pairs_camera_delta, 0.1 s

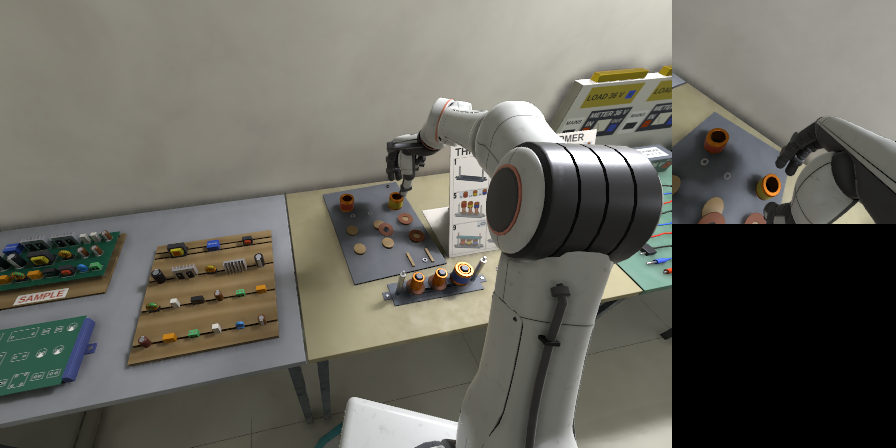R 188 -124 902, 0 70 72, -18 -71 68, 53, tips 21 29 177, 33 103 178, 9 103 178, -14 57 94, -30 56 84. Base. Camera 711, 0 -68 -73

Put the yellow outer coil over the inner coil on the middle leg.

position x=+8 y=-4 z=+44 rotation rx=+0.9 ry=+2.0 rz=+2.1 grip=+1 thumb thumb_x=+0 thumb_y=+0 thumb_z=+0 middle middle_x=+0 middle_y=+0 middle_z=+0 ring ring_x=+0 ring_y=+0 ring_z=+0 little little_x=+0 little_y=+0 little_z=-1
